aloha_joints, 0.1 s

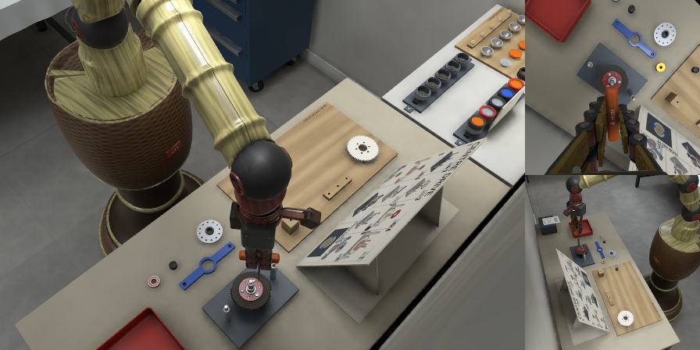R joints 19 28 17 67 0 67 129, 694 -222 250, 0 0 -100, -53 85 0, 14. Torso joints 245. Base. Camera 908 -507 1039, -34 45 -83, 79 61 1
[0.325, 0.494, 0.299, 1.167, 0.002, 1.177, 2.255, 0.11, 0.245, 0.000, 0.000, 0.000]

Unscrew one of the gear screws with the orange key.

[0.337, 0.520, 0.313, 1.161, -0.008, 1.137, 2.413, 0.00, 0.245, 0.000, 0.000, 0.000]
